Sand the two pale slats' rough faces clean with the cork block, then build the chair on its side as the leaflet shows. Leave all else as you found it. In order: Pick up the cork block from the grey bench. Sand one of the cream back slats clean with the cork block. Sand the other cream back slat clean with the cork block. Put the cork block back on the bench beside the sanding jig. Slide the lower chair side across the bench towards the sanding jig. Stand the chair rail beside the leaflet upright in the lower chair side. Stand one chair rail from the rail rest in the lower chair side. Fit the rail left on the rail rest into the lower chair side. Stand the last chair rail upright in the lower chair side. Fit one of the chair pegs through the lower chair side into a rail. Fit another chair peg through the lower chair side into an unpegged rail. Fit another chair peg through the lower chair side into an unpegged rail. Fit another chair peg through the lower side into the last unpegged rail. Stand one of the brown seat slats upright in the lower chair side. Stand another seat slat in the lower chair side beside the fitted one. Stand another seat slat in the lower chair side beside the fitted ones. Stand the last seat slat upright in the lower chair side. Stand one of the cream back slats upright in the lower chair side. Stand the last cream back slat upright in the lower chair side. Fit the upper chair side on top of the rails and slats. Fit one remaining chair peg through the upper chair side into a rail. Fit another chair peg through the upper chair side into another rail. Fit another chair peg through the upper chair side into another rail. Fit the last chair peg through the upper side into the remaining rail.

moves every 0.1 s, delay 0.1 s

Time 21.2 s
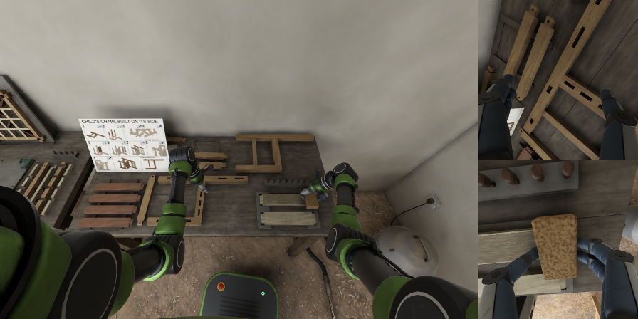C555 R590732354500600500600500501051t500465644i512533645m488533645e575647279 L454714372501590544539540417126t500575645i512426647m488426647e447656275 E508555

R498503498
R492504498
R483504498
R468504498
R454504498
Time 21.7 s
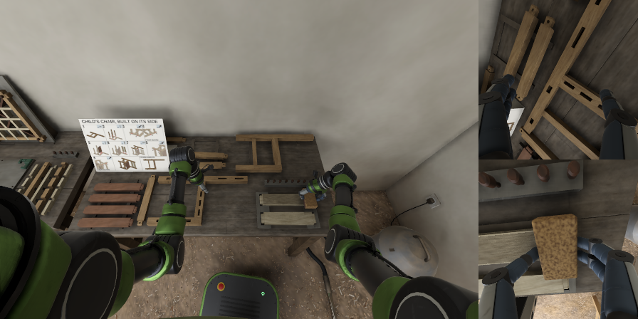C555 R585732354500600500600500500051t500465644i512533645m488533645e573648278 L454714372501590544539540417126t500575645i512426647m488426647e447656276 E508555

R442504497
R435504497
R431504497
R429504497
R429504496
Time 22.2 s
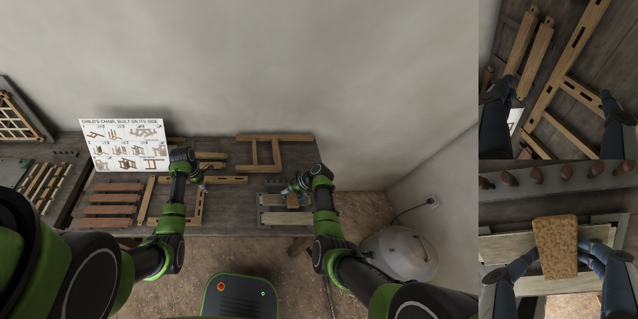C555 R560732354501600500600499500051t500465644i512533645m488533645e563652272 L454714372501590544539540417126t500575645i512426647m488426647e448656276 E508555

R430504496
R434504496
R440504496
R452504497
R466504497
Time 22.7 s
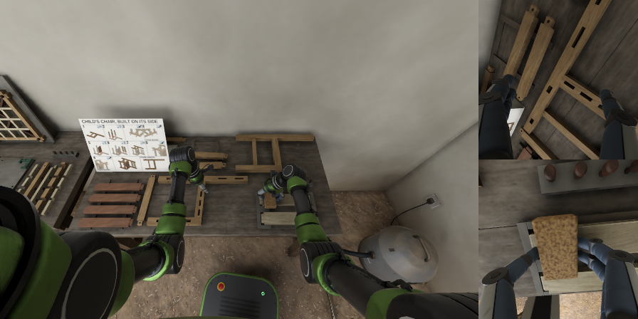C555 R533732354501600500600499500051t500466644i512534645m488534645e556652271 L454714372501590544539540417126t500575645i512426647m488426647e448656276 E508555

R487504497
R506504497
R526504497
R544504497
R558504497
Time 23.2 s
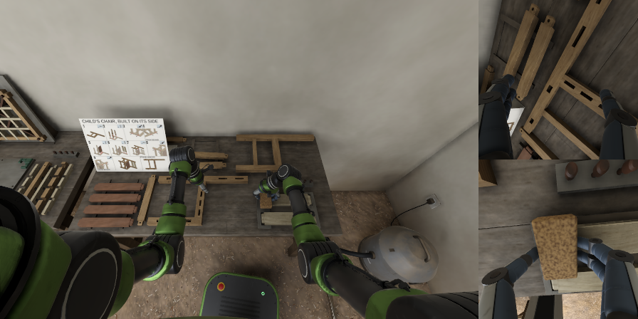C555 R538732354500600500600500501051t500465644i512533645m488533645e557653271 L454714372502590544540540417126t500575645i512426647m488426647e448656276 E508555

R567504498
R570504498
R571504497
R571504497
R570504497
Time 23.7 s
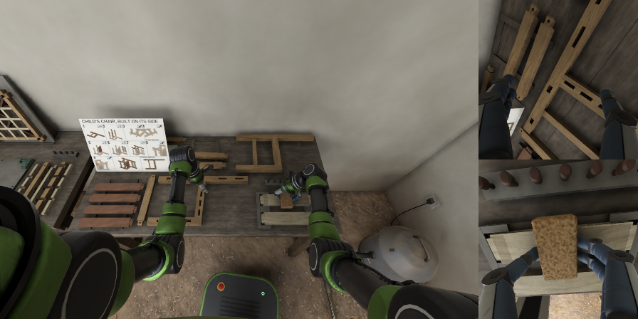C555 R565732354500600501600500501051t500465644i512533645m488533645e565651273 L454714372502590544540540417126t500575645i512426647m488426647e448656276 E508555

R567504497
R561504497
R549504497
R535504497
R514504497
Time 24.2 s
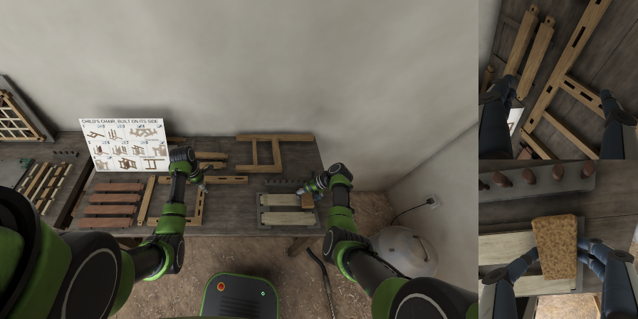C555 R588732354500600501600500501051t500465644i512533645m488533645e575647278 L454714372502590544539540417126t500575645i512426647m488426647e448656276 E508555

R495504497
R474504497
R457504497
R442504497
R434504496
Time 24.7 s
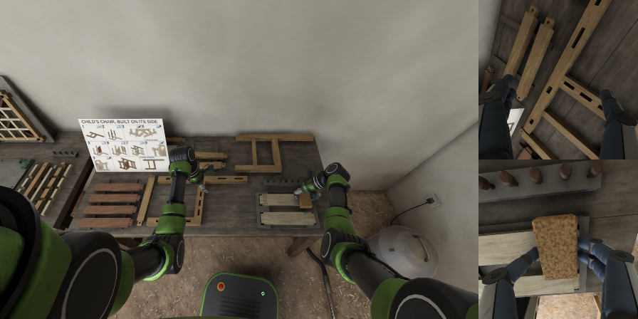C555 R577732354501600500600499500051t500465644i512533645m488533645e569649276 L454714372501590544539540417126t500575645i512426647m488426647e447656276 E508555

R430504496
R429504496
R429504497
R430504497
R434504497
